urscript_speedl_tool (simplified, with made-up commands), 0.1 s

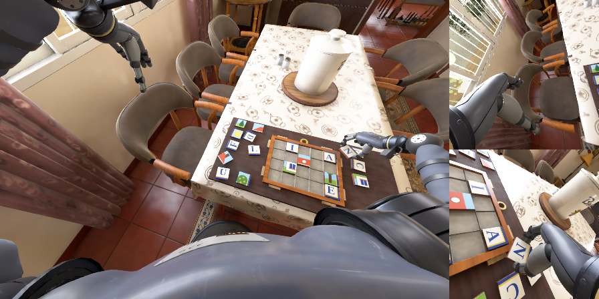R 573 581 366, -1 100 4, -38 -5 93, 51, tips 15 13 124, 24 78 125, 6 79 125, -10 42 56, -22 42 51. L -216 232 388, 0 100 0, 18 0 -98, 96, tips 15 12 123, 21 -106 124, 4 -106 125, -13 -107 122, -28 -104 102. Base. Camera 653, 0 84 54, 100 0 0

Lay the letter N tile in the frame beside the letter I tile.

right: speedl(in_tool([0.129, 0.094, 0.002, -0.07, 0.02, -0.70]), a=5)
right: rq_move(159)
right: set_thumb([0.000, 0.000, 0.000])
right: set_index([0.000, 0.000, 0.000])
right: set_middle([0.000, 0.000, 0.000])
right: set_ring([0.000, 0.000, 0.000])
right: set_little([0.000, 0.000, 0.000])
left: speedl(in_tool([0.000, 0.000, 0.000, 0.00, 0.00, 0.00]), a=5)
left: rq_move(0)
left: set_thumb([0.000, 0.000, 0.000])
left: set_index([0.000, 0.000, 0.000])
left: set_middle([0.000, 0.000, 0.000])
left: set_ring([0.000, 0.000, 0.000])
left: set_little([0.000, 0.000, 0.000])
set_base([0.000, 0.000, 0.00])
